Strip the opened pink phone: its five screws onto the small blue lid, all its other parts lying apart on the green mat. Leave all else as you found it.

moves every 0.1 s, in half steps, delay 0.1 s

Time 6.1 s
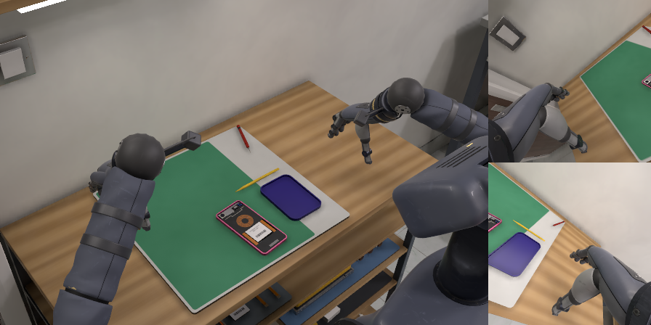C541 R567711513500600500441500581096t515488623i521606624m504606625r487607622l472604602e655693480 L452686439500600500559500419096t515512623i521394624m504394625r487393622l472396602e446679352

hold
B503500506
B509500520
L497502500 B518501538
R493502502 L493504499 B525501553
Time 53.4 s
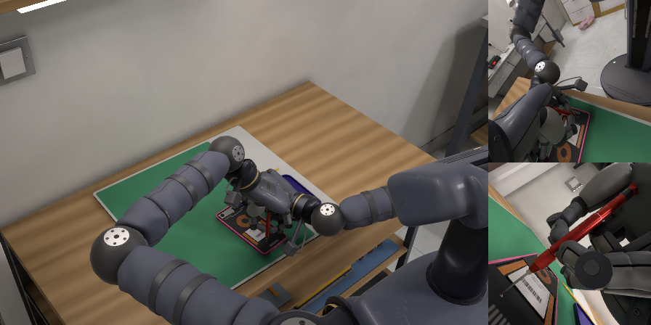C541 R507736496450564558435428523000t535565602i520542563m505540564r490538559l478537555e625707478 L519732464495600497400495503000t517466607i519446608m507456563r490457556l478458551e454681404

hold
hold
hold
hold
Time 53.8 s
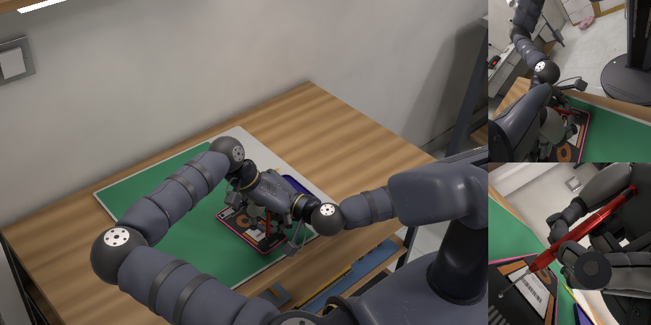C541 R507736496449564558435428522000t535565602i520542563m505540564r490538559l478537555e625707478 L519732464495600497400495503000t517466607i519446608m507456563r490457556l478458551e454681404

hold
hold
hold
hold
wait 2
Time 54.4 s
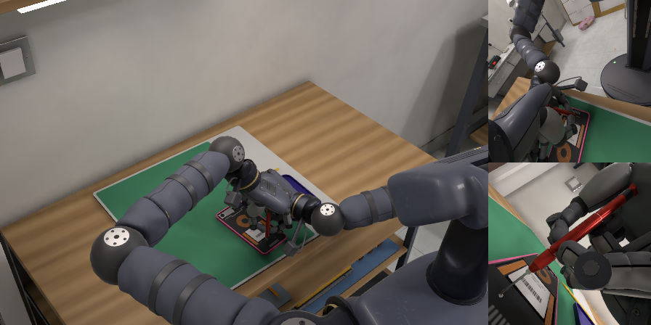C541 R507736496449564558435428523000t535565602i520542563m505540564r490538559l478537555e625707478 L519732464495600497400495503000t517466607i519446608m507456563r490457556l478458551e454681404

L500500500500494500500
L502498501500490500500
L500498500500492500500
L500498500500494500500
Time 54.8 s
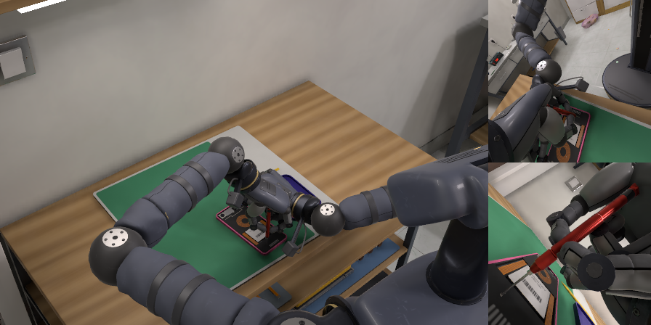C541 R507736496450564558435428523000t535565602i520542563m505540564r490538559l478537555e625707478 L519732464495600496400495498000t517466607i519446608m507456563r490457556l478458551e454681404

L500500500500502500500
L500500500500512500500
hold
L500502500500504500500
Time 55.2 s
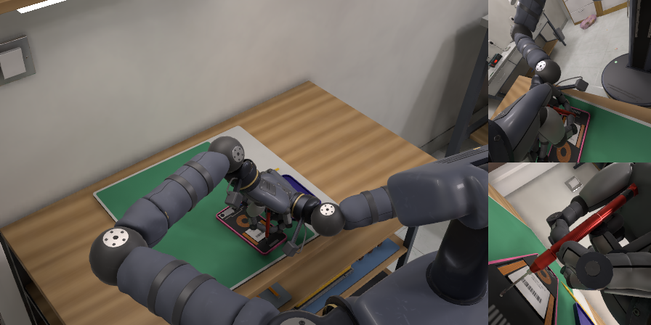C541 R507736496449564558435428523000t535565602i520542563m505540564r490538559l478537555e625707478 L519732464494600497400495502000t517466607i519446608m507456563r490457556l478458551e454681404

L500504500
hold
hold
hold
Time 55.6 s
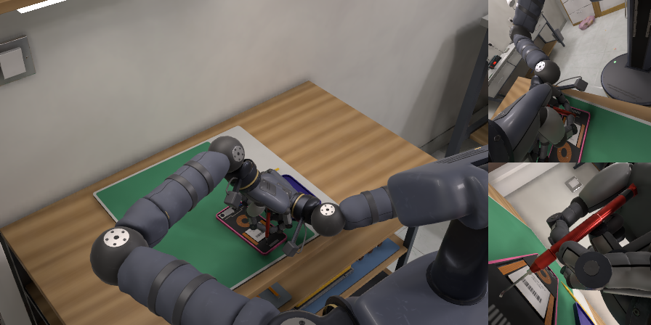C541 R507736496449564558435427522000t535565602i520542563m505540564r490538559l478537555e625707478 L519732464495600497400495503000t517466607i519446608m507456563r490457556l478458551e454681404

hold
hold
hold
L500500500500496500500
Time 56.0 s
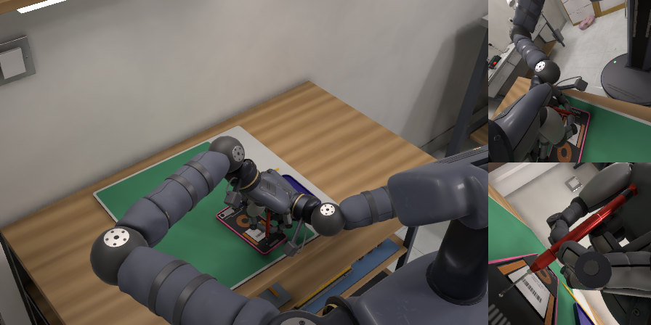C541 R507736496449564558435428523000t535565602i520542563m505540564r490538559l478537555e625707478 L519732464495600497400495503000t517466607i519446608m507456563r490457556l478458551e454681404

L500498500500492500500
L500498500500490500500
L500498500500492500500
L501500498500502500500
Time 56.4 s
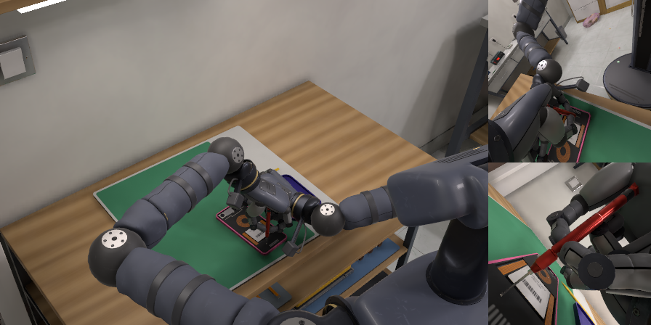C541 R507736496449564558435428523000t535565602i520542563m505540564r490538559l478537555e625707478 L519732464495600497400495497000t517466607i519446608m507456563r490457556l478458551e453681403

L501500498500512500500
L500502500500510500500
L500502500500504500500
L500502500
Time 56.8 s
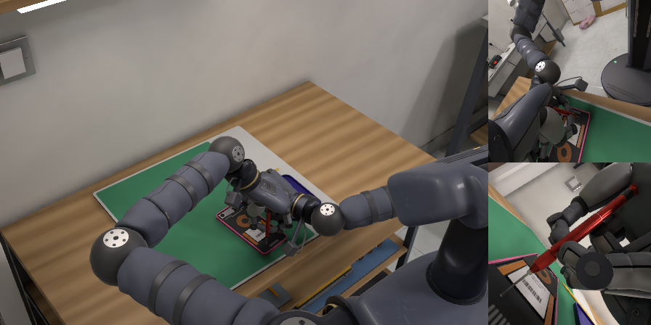C541 R507736496450564558435428523000t535565602i520542563m505540564r490538559l478537555e625707478 L519732464495600497400495502000t517466607i519446608m507456563r490457556l478458551e454681404

L500504500
hold
hold
hold
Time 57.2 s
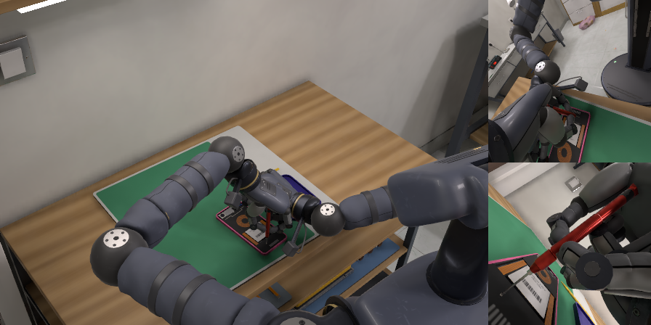C541 R507736496449564558435428522000t535565602i520542563m505540564r490538559l478537555e625707478 L519732464495600497400495503000t517466607i519446608m507456563r490457556l478458551e454681404

hold
L500504500
L500506500
L500506500500494500500
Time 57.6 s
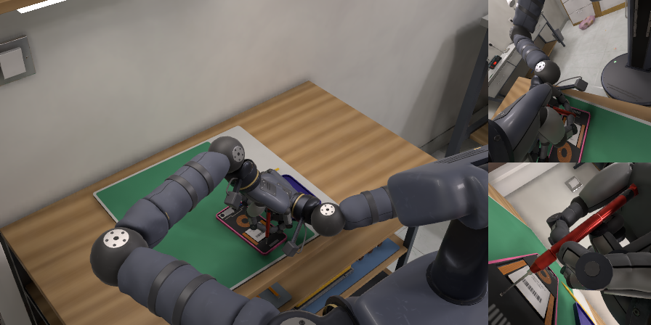C541 R507736496449564558435428523000t535565602i520542563m505540564r490538559l478537555e625707478 L519732464495600497400495503000t517466607i519446608m507456563r490457556l478458551e454681404

L500506500500486500500
L498504499500476500500
L497504500500468500500e485492477
L499506502498460499500
